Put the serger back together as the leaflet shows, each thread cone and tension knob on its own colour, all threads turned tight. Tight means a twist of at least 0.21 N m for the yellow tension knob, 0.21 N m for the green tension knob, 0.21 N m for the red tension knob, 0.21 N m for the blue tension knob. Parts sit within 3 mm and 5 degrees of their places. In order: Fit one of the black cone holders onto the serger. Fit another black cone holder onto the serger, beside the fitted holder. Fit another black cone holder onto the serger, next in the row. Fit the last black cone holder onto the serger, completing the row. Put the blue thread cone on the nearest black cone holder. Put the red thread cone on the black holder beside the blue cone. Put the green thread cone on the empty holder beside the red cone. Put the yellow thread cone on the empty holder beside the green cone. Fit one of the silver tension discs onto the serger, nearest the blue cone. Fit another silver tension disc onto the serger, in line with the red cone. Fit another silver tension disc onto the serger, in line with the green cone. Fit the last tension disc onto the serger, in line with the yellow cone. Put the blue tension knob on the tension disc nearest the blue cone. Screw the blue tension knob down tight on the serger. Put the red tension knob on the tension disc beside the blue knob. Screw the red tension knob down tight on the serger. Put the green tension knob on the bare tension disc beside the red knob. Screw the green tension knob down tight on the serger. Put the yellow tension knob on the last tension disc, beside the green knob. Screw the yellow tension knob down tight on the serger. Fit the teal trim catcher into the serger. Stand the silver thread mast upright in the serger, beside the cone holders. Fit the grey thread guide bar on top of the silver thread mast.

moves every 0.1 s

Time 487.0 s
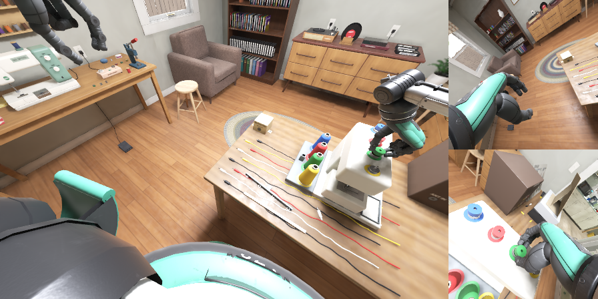C551 R622596325498600500590502457024t515524624i524563625m506564625r490542556l478542551e610536252 L429525334504599512466513407040t515481625i524426626m506426625r490460566l479460559e373535260 E520548

Rt501498500i500502500m500501500
R500500500i500502500m500502500
hold
R500500500500499500500
R500500500500493500500
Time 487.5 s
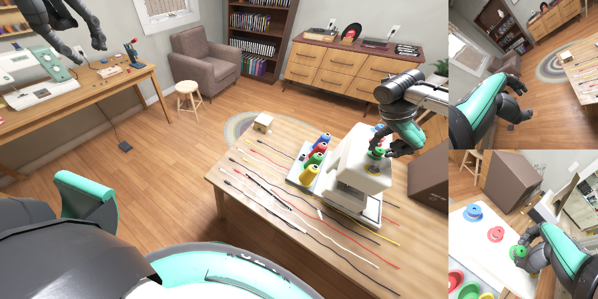C551 R622596325498600500590502457027t515523624i524565625m506566625r490542556l478542551e610536252 L429525334505599512466513407040t515481625i524426626m506426625r490460566l479460559e373535260 E520548

R500500500500485500500
R500500500500470500500t500501500i500503500m500503500r500499502l500499503
R500500501500455500500e518493467
R500500500500446499500t500502500i500503500r500499505l500499503
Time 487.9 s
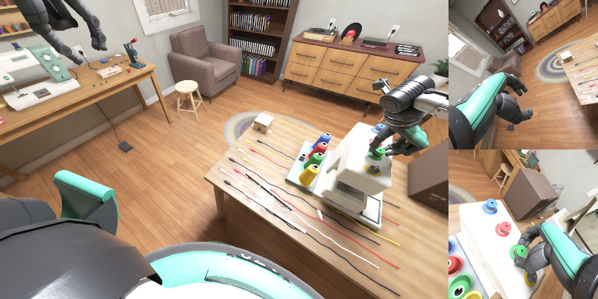C551 R622596325498600499600502497029t516523624i524567625m506568625r490541558l478541553e615534243 L429525334505599512466513407040t515481625i524426626m506426625r490460566l479460559e373535260 E520548

R499499500500444499500
R499499500501443500500t499501500r500500503l501500502
R499499500501443500500t499501500r500500502e511498456
R500499499501446500500
